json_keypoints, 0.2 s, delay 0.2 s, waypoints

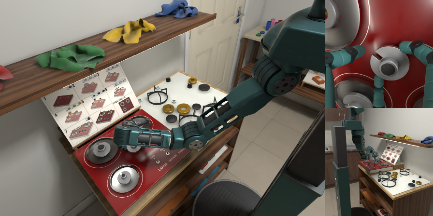R 492 298 96, 19 -17 -97, -71 66 -26, 67, tips 0 -34 150, 39 23 152, -39 23 152. Base. Camera -42 585 834, 55 -50 -67, -71 -70 -6
{"arm": {"points": [469.3, 318.8, 211.8, 522.7, 269.4, 107.0, 461.2, 326.2, 84.6], "thumb": [0.0, -34.3, 150.3], "index": [39.4, 22.7, 152.1], "middle": [-39.1, 22.6, 152.3]}, "base": [0.0, 0.0, 0.000]}

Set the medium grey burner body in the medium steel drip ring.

{"arm": {"points": [476.4, 310.6, 232.0, 524.2, 267.4, 124.7, 473.8, 314.0, 106.9], "thumb": [0.0, -33.3, 150.2], "index": [24.9, 14.1, 149.0], "middle": [-24.1, 14.2, 149.2]}, "base": [0.4, 0.0, 0.001]}
